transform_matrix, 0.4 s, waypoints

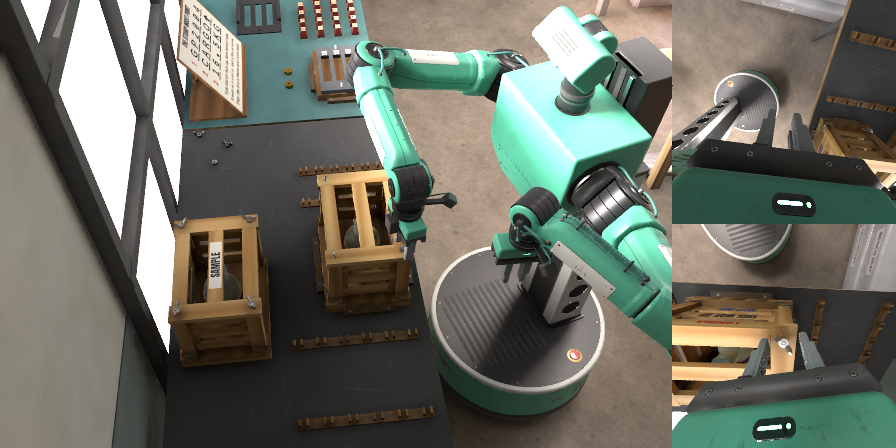R 514 108 216, 0 0 -100, 5 100 0, 44. L 353 299 270, 1 0 -100, 96 -26 1, 24. Base. Camera 980 956 1472, -21 -60 -77, -93 36 -2
right matrix: -0.999 0.048 0.002 0.514 0.048 0.999 0.001 0.108 -0.002 0.001 -1.000 0.216; gripper: 0.044
left matrix: 0.264 0.964 0.011 0.353 0.964 -0.264 0.000 0.299 0.003 0.011 -1.000 0.270; gripper: 0.024
base: 0.000 0.000 0.000

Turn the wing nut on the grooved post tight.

right matrix: -0.773 0.635 0.004 0.513 0.635 0.773 0.006 0.107 0.001 0.007 -1.000 0.216
left matrix: 0.264 0.964 0.011 0.353 0.964 -0.264 0.001 0.299 0.004 0.011 -1.000 0.270
